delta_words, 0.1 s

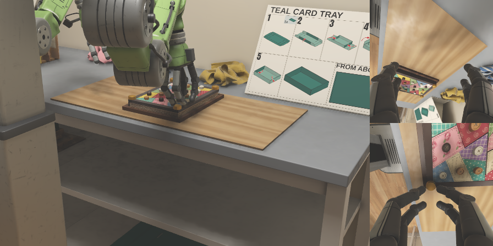R -6 409 1218, 13 99 -8, 55 0 84, 21, tips 19 -18 146, 18 18 147, -18 18 147, -18 -18 146. L -245 341 1480, 34 94 -1, 5 0 100, 126, tips 18 74 146, 18 -74 147, -18 -74 147, -18 74 147. Base. Camera 476, 0 37 93, 100 0 0

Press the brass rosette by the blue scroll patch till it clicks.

R down 1 tipaway 0 open 1t500501500i500500500m500499500r500501500 L right 0t500501501i500500500m500500500r500500501 B500500500
